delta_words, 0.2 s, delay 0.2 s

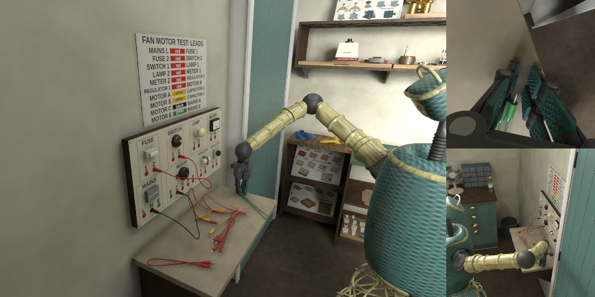R 110 701 1255, 0 100 1, 92 0 40, 16. Base. Camera 1500, 1 34 94, 100 -2 0

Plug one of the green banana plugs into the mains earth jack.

R right 11 near 24 B500500500
